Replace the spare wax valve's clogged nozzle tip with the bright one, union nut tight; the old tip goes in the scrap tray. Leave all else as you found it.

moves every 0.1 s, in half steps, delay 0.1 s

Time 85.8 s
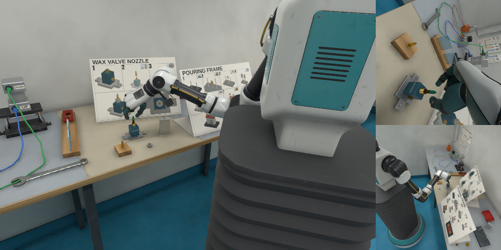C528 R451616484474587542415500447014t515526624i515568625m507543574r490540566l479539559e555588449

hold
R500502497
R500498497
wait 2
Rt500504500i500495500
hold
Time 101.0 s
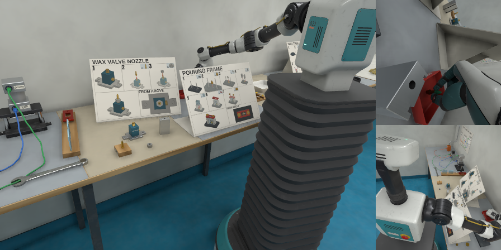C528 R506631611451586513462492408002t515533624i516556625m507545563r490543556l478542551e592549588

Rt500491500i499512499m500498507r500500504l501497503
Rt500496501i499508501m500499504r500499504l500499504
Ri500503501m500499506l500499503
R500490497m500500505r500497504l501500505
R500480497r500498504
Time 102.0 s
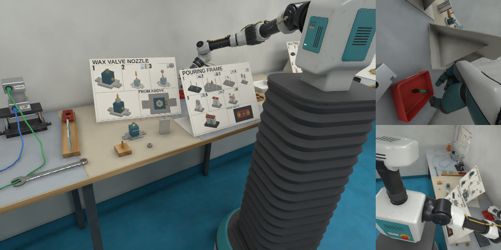C528 R501618611454588516460495409013t515527624i516567626m506544574r490540566l479539559e592540592

R425420492506514491500
R431416493507516493500
R437412491504514495500
R445408488502514496500
R451406483500514497500
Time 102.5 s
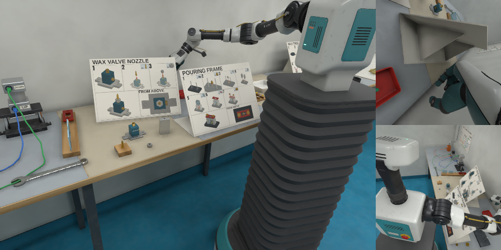C528 R484598610462590524449501414013t515527624i516567626m506544574r490540566l479539560e584541589

R457400477498512497500
R466400470495508496500
R475400461492504496500
R485402454491502494500
R493406446491498494500
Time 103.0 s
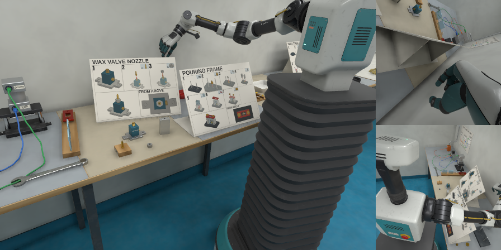C528 R475574602468592521444499417013t515527624i516567626m506544574r490540566l479539560e576538586

R502412437490492493500
R509422430491488494500
R515430418493488493500
R521448412500490493500
R523466401504490495500
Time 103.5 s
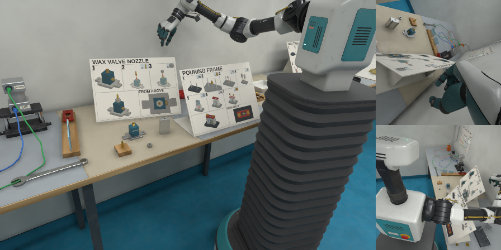C528 R477556584472595514450498413013t515527624i516567626m506544574r490540566l479539560e574536585

R525486397505492497500
R523502398504496499500
R522508411504498502500
R517510434
R511506460
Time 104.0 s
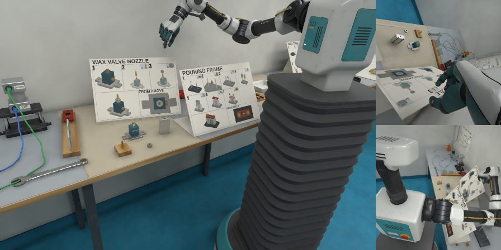C528 R482556562472594517454502411013t515527624i516567626m506544574r490540566l479539560e578538587

R504502482498500501500
hold
R502496499
hold
hold
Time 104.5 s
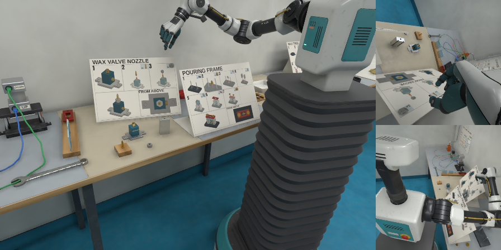C528 R482557560471594516453501412013t515527624i516567626m506544574r490540566l479539560e578538587

B503503498
B507510493
B513518487
B519525483
B525532478
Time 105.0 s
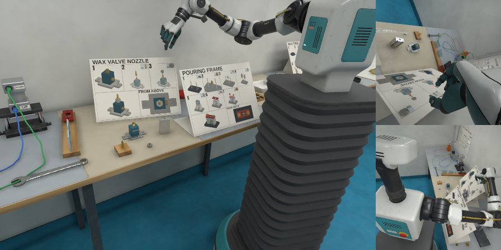C528 R483556557471594517451501413013t515527624i516567626m506544574r490540566l479539560e579538581

B530538473
B534543469
B537548466
B540551464
B544555461
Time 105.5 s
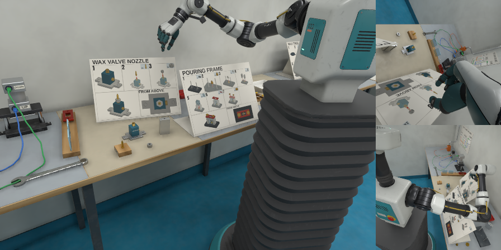C528 R480556547474594520441501419013t515527624i516567626m506544574r490540566l479539560e579538560

B545556460
B545557460
B546557459
B545555460
B544555461
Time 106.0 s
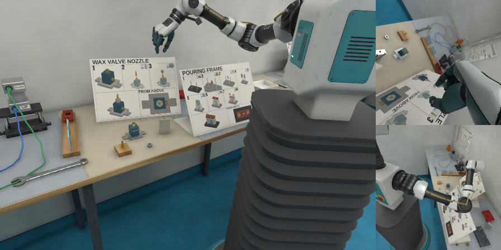C528 R475556534477594524430501429013t515527624i516567626m506544574r490540566l479539560e575538533

B540551464
B538548466
B534543469
B529537473
B524531478
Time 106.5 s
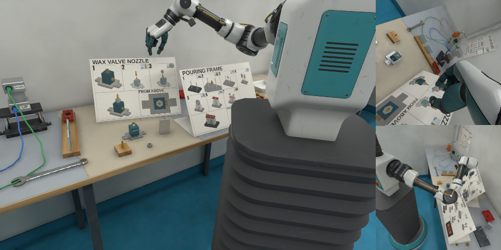C528 R469557524480594527422501437013t515527624i516567626m506544574r490540566l479539560e569538512

B519525482
B514518488
B508511493
hold
hold
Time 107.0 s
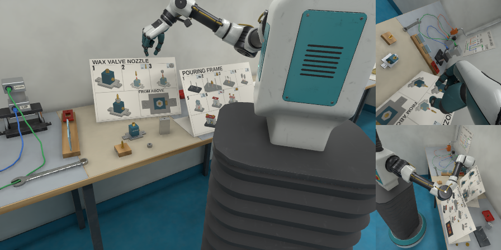C528 R467557521481594527420501440013t515527624i516567626m506544574r490540566l479539560e566538504

hold
hold
hold
R494508485502498499500
R490522475502494499500
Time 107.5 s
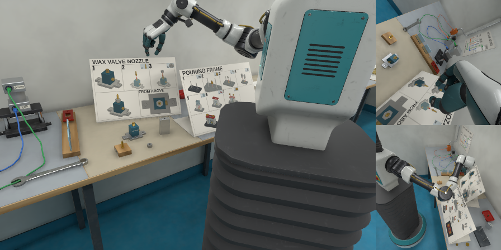C528 R468557521481594527420501440013t515527624i516567626m506544574r490540566l479539560e566539504

R484546457502488499500
R480562441502484499500
R478572427503482500500
R478572420504482502500
R480572416504482502500
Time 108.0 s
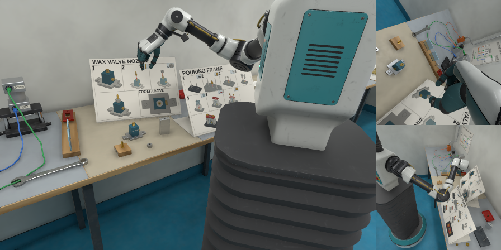C528 R462573506478594526429503430013t515527624i516567626m506544574r490540566l479539560e561554497

R480568416502482503500
R480566416502484506500
R480566413502484506500
R482566412502484506500
R479564412501484509500
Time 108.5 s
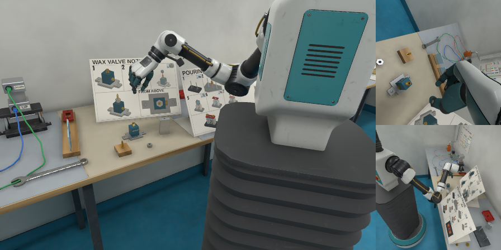C528 R457589487471592525438501421013t515527624i516567626m506544574r490540566l479539560e556571483

R479564415501486509500
R478564417504486509500
R478564420504486509500
R478566420506486508500
R479562422505486507500
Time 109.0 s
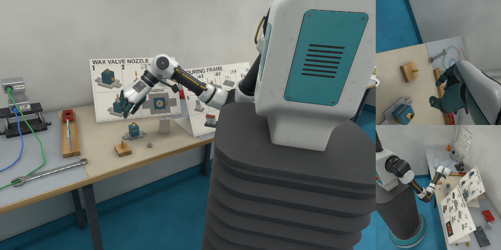C528 R451608465460589522450499414013t515527624i516567626m506544574r490540566l479539560e551588454

R481558425505486507500
R486542442503488505500
R491526460504492502500
R496510481
hold
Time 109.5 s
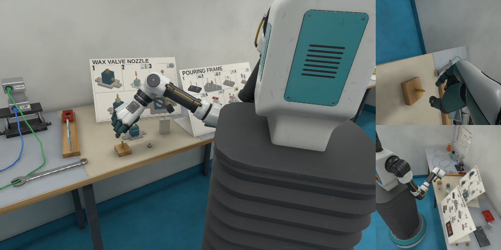C528 R447618452455587522458501409013t515527624i516567626m506544574r490540566l479539560e548592439

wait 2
R500496497
R500498497
R499508498
R500518500
R500530500
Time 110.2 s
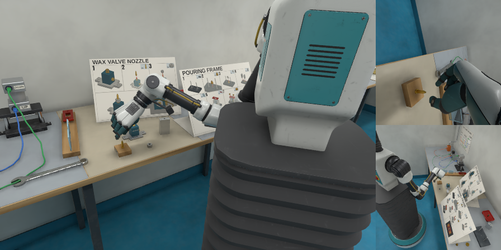C528 R447620452455587521457501410013t515527624i516567626m506544574r490540566l479539560e548592439

R500534500
R499534498
R499528498
R500520497
R500512497
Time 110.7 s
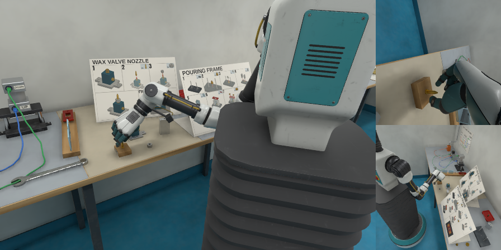C528 R447628453455587522457501410013t515527624i516567626m506544574r490540566l479539560e549592438

hold
hold
hold
Rt500505500i500494500
hold
Rt500505500i500494500
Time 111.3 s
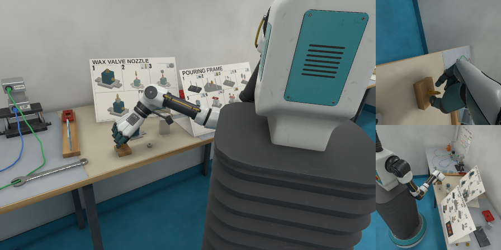C528 R447629452455587522457501410008t515530625i516563626m506544574r490540566l479539560e549592438

Rt499505500i500493500
Rt500504500i501493500
Rt500505500i501493500
Rt500505500i501493499
Rt500502499i500496499
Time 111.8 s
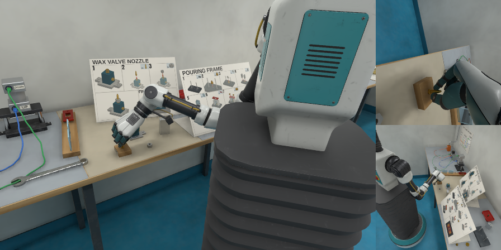C528 R447629452455587522457501410000t515535625i516555626m506544574r490540566l479539560e549592438

Rt501506498i501493497m500500499r500500499l500500499
Rt501511496i502489496m501500497r500500497l500500497
R502494499t501513496i502488496l501500497
R502486499i502488496m500500497r500500497
R502470499m500500497r500500497l501501498
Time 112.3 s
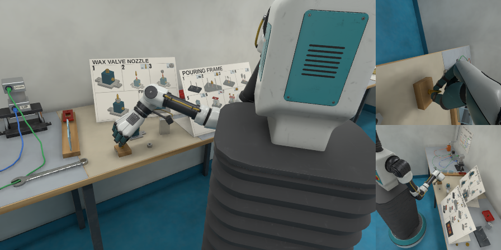C528 R447628453455587521457500410000t515536624i516554626m507544571r490540563l479539557e549592438

R501454502500502500500m500500497l500500498
R502438513498508501500m500500497r500500497l500500498
R505434531498518501500m500500497r500500497l500500498
R508436549498526501500
R508446560498532501500m500500497r500501498l500501498
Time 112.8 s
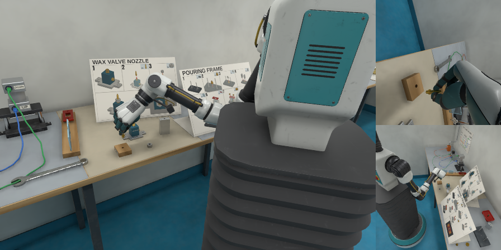C528 R447616457457587524450499413000t515536624i517554626m506544567r490540559l479540554e550592441

R510454569498536501500
R510458569498538501500
R510464569500538503500m500501498r499501499l500501499
R509476565500536503500
R509498557500532503500
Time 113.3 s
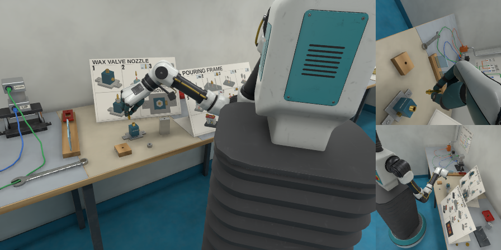C528 R450605477466587536424497435000t515536624i517554626m506545563r490541557l478541552e554589454

R507526544498524501500r500501499
R504540527500516500500
R502534513
R501518502
hold
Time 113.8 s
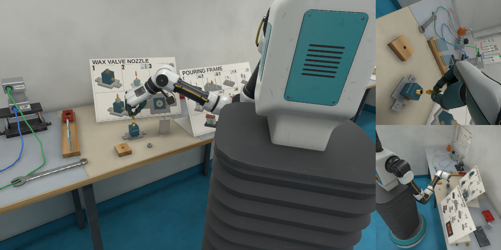C528 R451613484470587539416496445000t515536624i517554626m506545563r490542556l478542551e557589455

hold
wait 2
R500498497
R499500498
hold
hold
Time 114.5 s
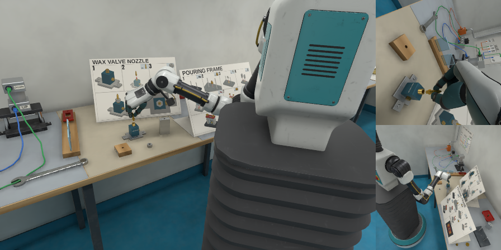C528 R451613484470587540416496445000t515536624i517554626m506545563r490542556l478542551e557589454

R500496497
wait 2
R502500499498500504500
R502502499496500508500
R504504499495500511500
R504504499494500512500
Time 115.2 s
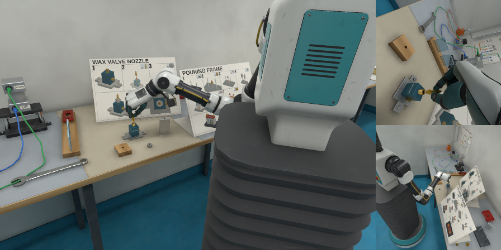C528 R451614484466586538417491445000t515536624i517554626m506545563r490542556l478542551e560589456

R504506499496500508500
R502506499496500505500t502512496r500501499l500500499
R500508500500500503500
R499506498
R500502497
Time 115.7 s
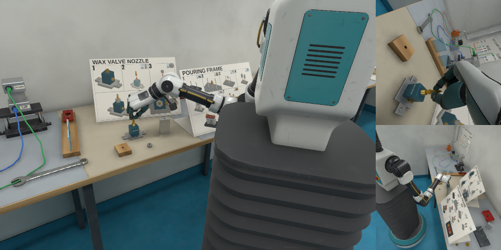C528 R452616484463586536417487446000t515537624i517554626m506545563r490543556l478542551e563589457

R500498497
hold
hold
R499498498
R500502497
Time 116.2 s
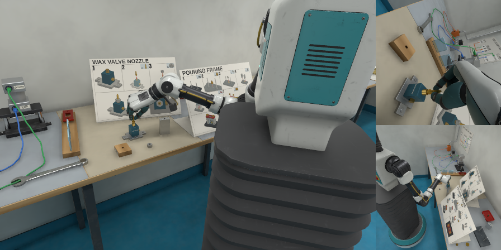C528 R452617484463586536417487446000t515537624i517554626m506545563r490543556l478542551e563589457

R500504497
R500504497
hold
hold
hold
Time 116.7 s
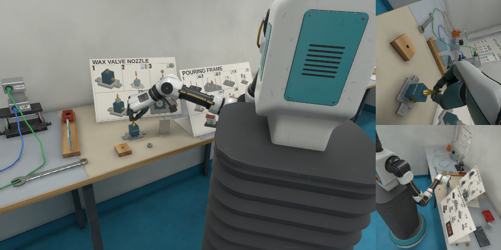C528 R452618484463586536417487446000t515537624i517554626m506545563r490543556l478542551e563589456

Rt501506498i501494498
Rt499500500i500499500
Rt500498500i500502500
R502498499t500496500i499504500
Rt501490500i499512499m500500502r500499502l500499501
Rt500486500i499516499m500497504r500497503l501498505
Rt500492500i499511499m500500505r500498506l500499504
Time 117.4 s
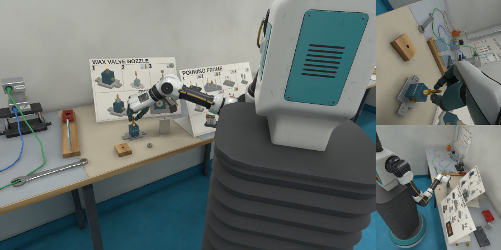C528 R452618484463586536417486446009t516529625i516562626m506545564r490542557l478541551e563589456

Rm500500504r500499504l501498504
Rt500501500m500500506l501499504
Ri500499500m500500503r500500502l501499504
R499492498m500500502r500500502l500501503
R499482498m500500502r500500502l500500502
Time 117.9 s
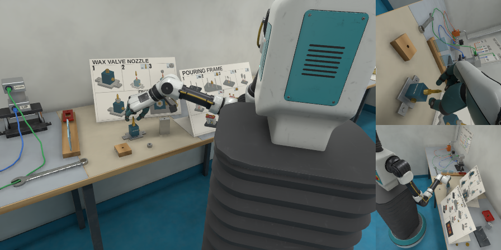C528 R452618484463586536417487446018t515524625i515570625m506543571r490540562l479539558e563589456

R502472496499500498500m500500502r500500502
R506464491497498495500m500500502r500500502
R514474482493494490500m500500502r500500502
R525496473487490482500
R535518466483486476500
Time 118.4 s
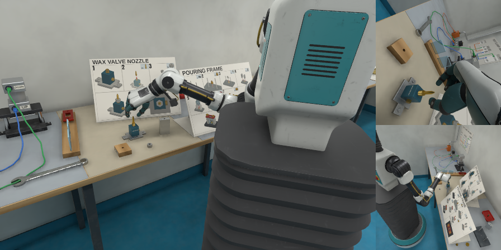C528 R454612482466588532418488444017t515524625i515570625m507543574r490540565l479539560e563588459

R538528461481484474500
R540534459480484472500
R540536459479484471500
R540534459478484472500
R538534461479484473500
